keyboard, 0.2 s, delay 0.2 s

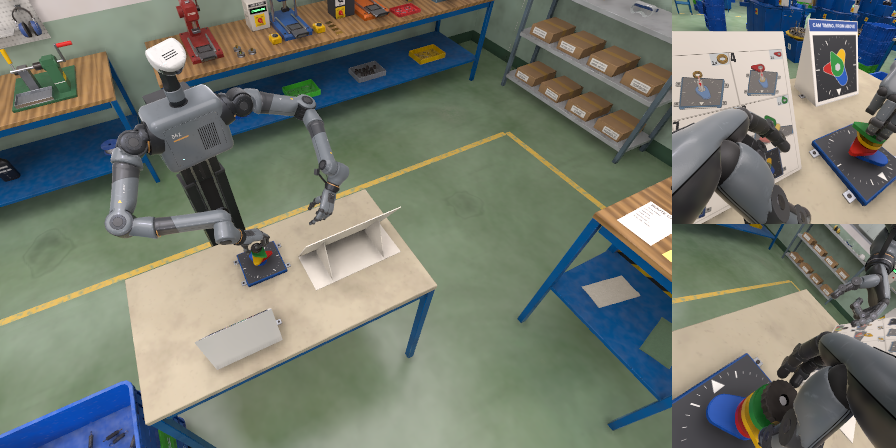R -383 1285 937, 0 100 -1, 75 1 66, 57, tips 17 10 124, 27 83 125, 6 83 125, -13 40 67. L -149 1243 1068, -67 74 -5, -20 -12 97, 43, tips 17 -6 123, 27 -87 125, 6 -43 75, -13 -40 67. Base. Camera 1415, -3 77 63, 100 4 0

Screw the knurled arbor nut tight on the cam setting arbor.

R> s1 q23 x1 L> x1
